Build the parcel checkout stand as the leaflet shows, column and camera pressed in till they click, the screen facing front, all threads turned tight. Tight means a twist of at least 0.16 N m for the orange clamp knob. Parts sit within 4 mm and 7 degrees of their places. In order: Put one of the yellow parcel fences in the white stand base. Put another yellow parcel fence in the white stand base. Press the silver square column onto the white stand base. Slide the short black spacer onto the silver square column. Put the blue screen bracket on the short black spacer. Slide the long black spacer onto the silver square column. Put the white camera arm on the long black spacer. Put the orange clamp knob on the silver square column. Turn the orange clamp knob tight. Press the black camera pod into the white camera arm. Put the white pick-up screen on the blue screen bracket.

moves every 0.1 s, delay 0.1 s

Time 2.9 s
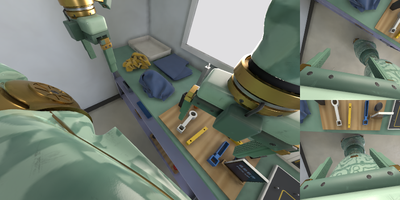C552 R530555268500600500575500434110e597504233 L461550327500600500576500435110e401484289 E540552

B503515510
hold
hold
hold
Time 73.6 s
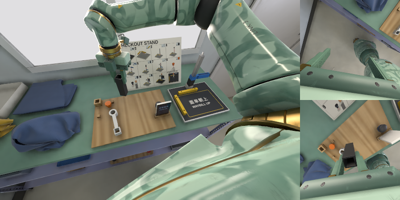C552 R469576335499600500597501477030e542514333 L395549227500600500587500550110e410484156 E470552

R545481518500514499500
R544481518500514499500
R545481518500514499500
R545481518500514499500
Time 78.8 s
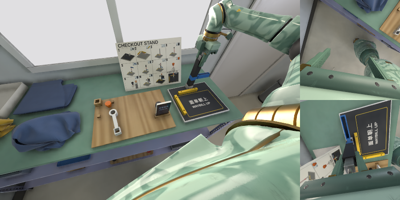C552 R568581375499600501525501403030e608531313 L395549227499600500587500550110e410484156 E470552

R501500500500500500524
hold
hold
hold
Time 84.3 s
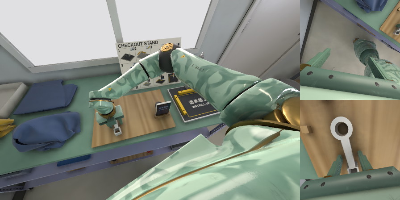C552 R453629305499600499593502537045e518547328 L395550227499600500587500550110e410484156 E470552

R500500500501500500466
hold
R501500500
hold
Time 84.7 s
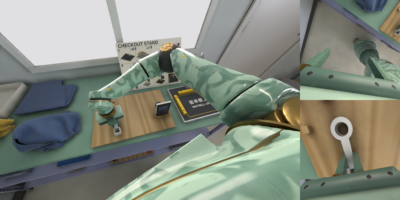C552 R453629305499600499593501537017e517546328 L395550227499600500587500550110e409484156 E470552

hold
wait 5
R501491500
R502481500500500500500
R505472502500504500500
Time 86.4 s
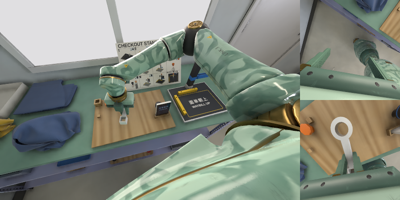C552 R469609313498600500600502495017e535535335 L395550227500600500587500550110e409484156 E470552

R523487511500518500500e526498504
R523487511500518500500
R523487512500518499500
R522487512500518499500
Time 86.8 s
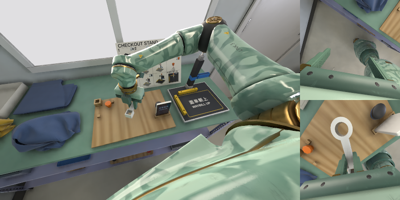C552 R480603318498600500594501467017e548533337 L395549227499600500587500550110e410484156 E470552

R522487511500518499500
R523487511500518500500
R523487511500518500500
R523487511500518499500
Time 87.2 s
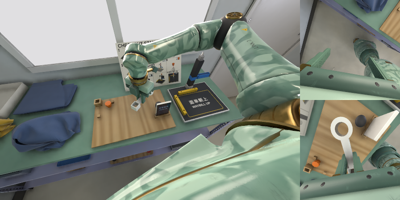C552 R490597323499600500581501442017e560530336 L395550227500600500587500550110e410484156 E470552

R523487511500518499500
R522487511500518500500
R523487511500518500500
R523487511500518499500
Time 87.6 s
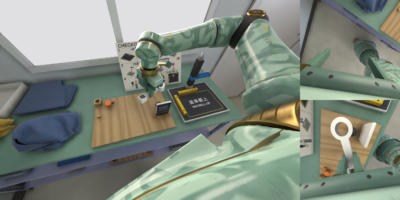C552 R500592328499600500562501421017e572528334 L395550227500600500587500550110e410484156 E470552

R523487511500518499500
R522487511500518499500
R521488511500517500500
R513493506500511500500
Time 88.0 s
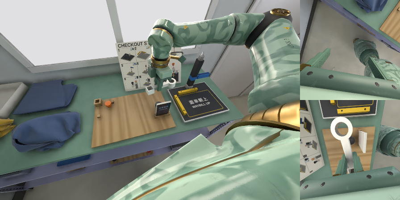C552 R510586333499600500538500407017e582527330 L395549227500600500587500550110e410484156 E470552

hold
R500499500
hold
R502499501500501500500
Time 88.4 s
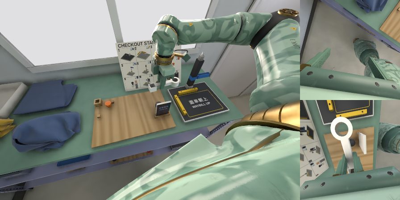C552 R512585334499600500532500405017e586527329 L395550227499600500587500550110e410484156 E470552

R510494505500508500500
R519489509500515500500
R523487511500518500500
R523487511501518499500
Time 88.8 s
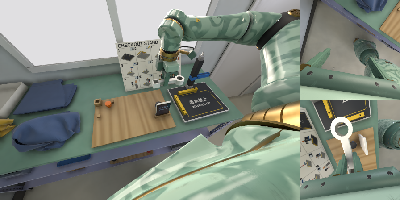C552 R518582337499600500516500401017e590527327 L395550227499600500587500550110e410484156 E470552

R522487511501518499500
R522487511500518499500
R523487511500518499500
R523487511500518500500
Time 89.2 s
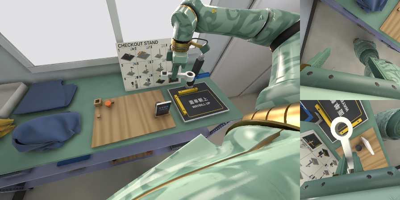C552 R528576342500600501488501401017e597527322 L395550227499600500587500550110e410484156 E470552

R523488511500518500500
R523487512500518499500
R522487511500518499500
R522487511500518499500
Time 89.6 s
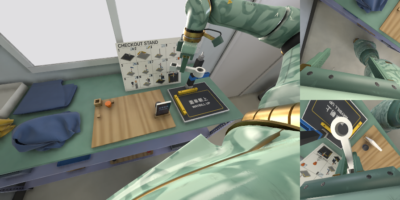C552 R538570348500600501461501408017e603528317 L395549227499600500587500550110e410484156 E470552

R523488511500518499500
R523488511500518500500
R523487512501518500500
R523487512501518499500
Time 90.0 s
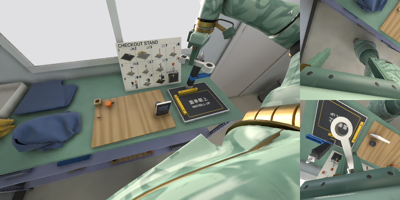C552 R549565353499600501436500423017e607529314 L395549227499600500587500550110e410484156 E470552

R522487511500518499500
R522487511500518499500
R523488511500518499500
R523488511501518500500
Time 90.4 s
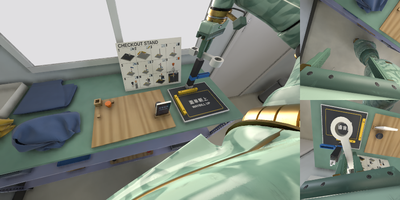C552 R559559358500600501417501444017e610529311 L395549227499600500587500550110e410484156 E470552

R522488511501518500500
R521491511500517499500
R518502509500515499500
R514514507500511500500
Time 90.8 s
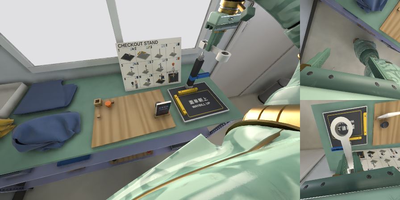C552 R569555363500600501405500468017e611529310 L395549227499600500587500550110e410484156 E470552

R508519504500506500500
R503518501
R500510500
hold
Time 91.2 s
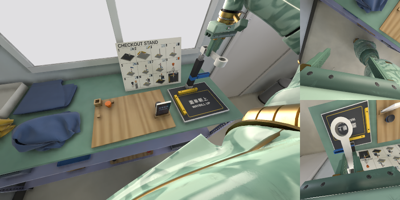C552 R572563364500600501403501476017e612531308 L395549227499600500587500550110e410484156 E470552

hold
R500500499
hold
R499501499
R499503499
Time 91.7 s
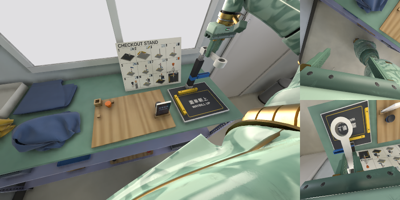C552 R571563364500600501403500476017e613532308 L395549227499600500587500550110e410484156 E470552

R499505500
R500506500
R500507499
R500508499
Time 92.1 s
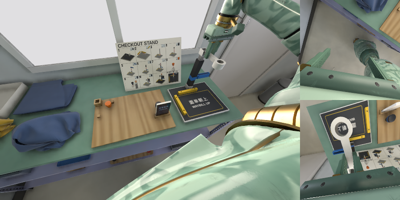C552 R571565364500600501403500476017e613532308 L395549227499600500587500550110e410484156 E470552

R500509500
R500510500
R500510500
R501509499
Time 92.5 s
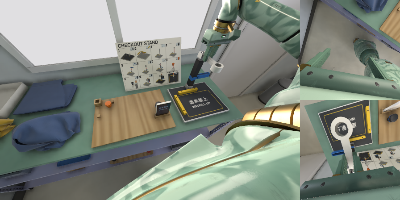C552 R571570364500600501403500476017e613533308 L395549227499600500587500550110e410484156 E470552

R501505499
hold
R500500500500500500500
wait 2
R500500499500500500525
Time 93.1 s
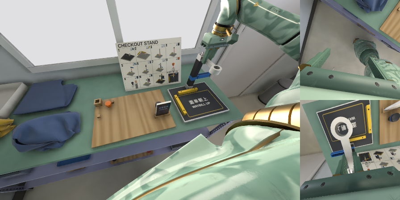C552 R571572364500600502403500475017e614534307 L395549227499600500587500550110e410484156 E470552

hold
hold
hold
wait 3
R501491500
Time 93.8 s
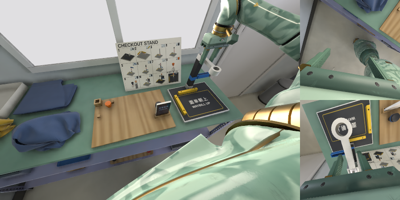C552 R571572364500600502403500476042e614534307 L395549227499600500587500550110e410484156 E470552

R500480500
R497468499500499500500
R493462498500497500500
R481469495500491499500e489484509
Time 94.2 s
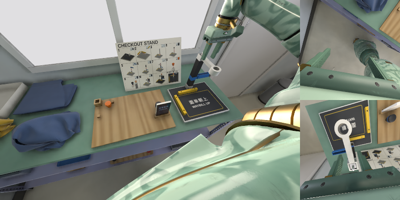C552 R571564364499600502403500475042e613532308 L395549227499600500587500550110e410484156 E470552

R468482492500486499503e487483510
R462497492500483500500e486490513
R460510492499482500500e486497513
R460516491499482500500e485496513
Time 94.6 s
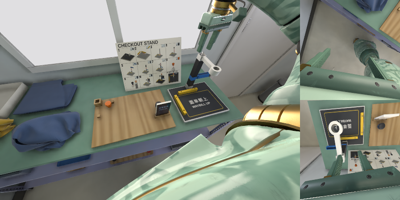C552 R558555361500600502410501457045e608526313 L395549227499600500587500550110e410484156 E470552

R459518491500482501503e484499514
R458518491500482501500e482501515
R459519491500482501500e480500515
R459519491500482501500
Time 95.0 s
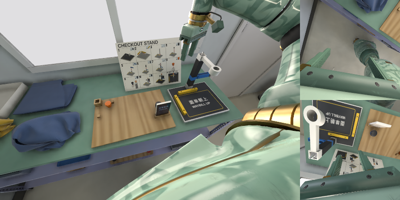C552 R538564357501600501428501431048e598525321 L395549227499600500587500550110e410484156 E470552

R459518491500482501503
R459518492500482501500
R459519491499482501500
R459519491500482501500
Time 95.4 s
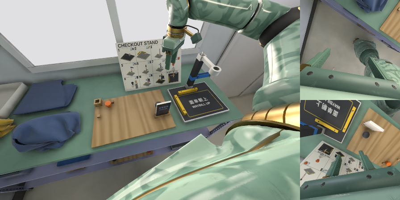C552 R522571354500600501447501415051e589525327 L395549227499600500587500550110e410484156 E470552

R459518492500482501503
R458518491500482500500
R458519491500482500500
R459519491500482501500
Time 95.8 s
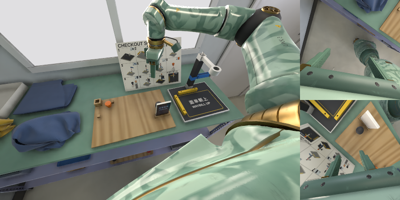C552 R503579350501600501472501404054e574527333 L395549227499600500587500550110e410484156 E470552

R459519492500482501503
R459519492500482501500
R459519492500482501500
R459519491500482501500
